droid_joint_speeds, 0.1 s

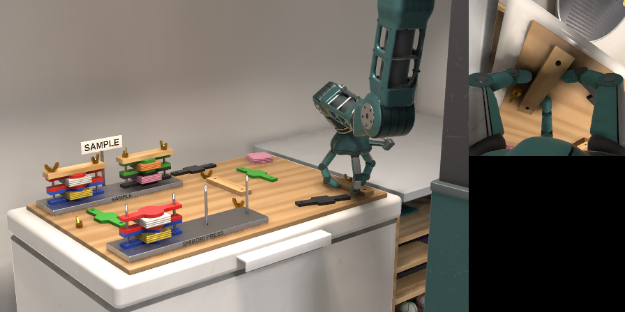R joints 25 3 90 -39 -81 -106, 359 -205 17, 0 -1 -100, 11 99 -1, 54, tips 0 -36 141, 31 18 141, -30 17 141. Torso joints 823. Base. Camera -768 1239 618, 70 -66 -27, -69 -73 -1

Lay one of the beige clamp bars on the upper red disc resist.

[0.06, 0.00, -0.02, 0.09, 0.06, -0.02, 0.65, 0.000, 0.023, -0.026, -0.023, -0.011, -0.031, 0.012, -0.011, -0.031, 0.000, 0.000, 0.000, 0.00]
